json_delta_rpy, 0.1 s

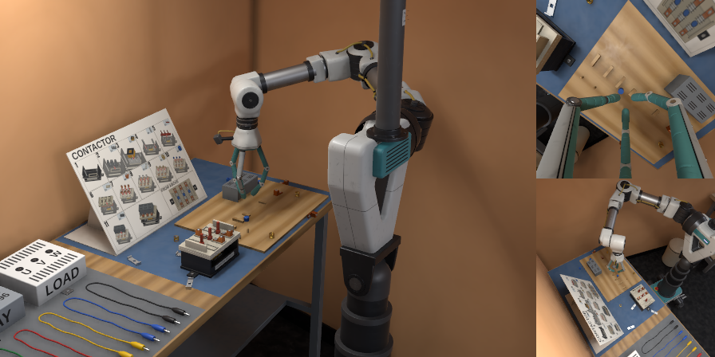R 505 -187 913, 0 1 -100, 31 -95 -1, 25, tips 0 -18 199, 16 10 200, -17 10 199. Base. Camera -694 1411 1886, 52 -74 -42, -81 -58 2

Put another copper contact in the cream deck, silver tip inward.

{"arm": {"position": {"x": 2.8, "y": -26.9, "z": -4.8}, "rotation": {"roll": -0.2, "pitch": 0.1, "yaw": 0.8}}}
